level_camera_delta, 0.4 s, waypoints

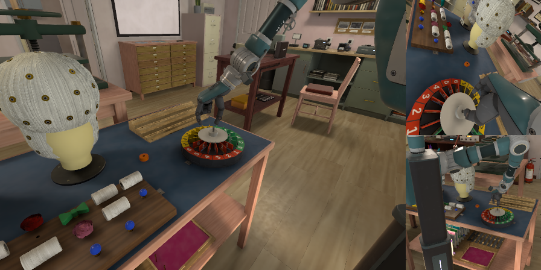R 30 292 605, -1 100 0, -100 -1 -9, 26, tips 15 18 124, 15 75 126, 6 44 67, -10 41 60, -22 40 53. Base. Camera 414, 2 50 87, 100 -4 0

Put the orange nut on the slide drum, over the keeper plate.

R405506470499554499501t500499500i500501500m500500507r500500504l501499505 B500500500
